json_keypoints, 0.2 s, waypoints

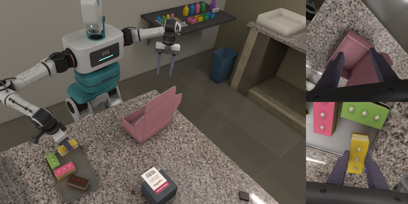R 403 -434 69, 0 26 -97, -100 -2 0, 36. L 455 175 263, 14 -21 -97, 72 69 -5, 60. Base. Camera 1174 -690 1044, -50 55 -67, 70 71 6
{"right": {"points": [403.7, -464.7, 184.9, 431.2, -433.3, 68.9, 375.3, -434.3, 68.9]}, "left": {"points": [438.9, 199.9, 379.0, 484.0, 202.3, 260.9, 426.6, 147.3, 264.7]}, "base": [0.0, 0.0, 0.000]}

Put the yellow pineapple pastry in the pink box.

{"right": {"points": [410.2, -439.7, 223.6, 437.1, -407.5, 108.1, 383.8, -408.5, 107.7]}, "left": {"points": [438.8, 200.2, 378.9, 483.9, 202.5, 260.8, 426.6, 147.5, 264.6]}, "base": [-0.1, 0.0, 0.000]}
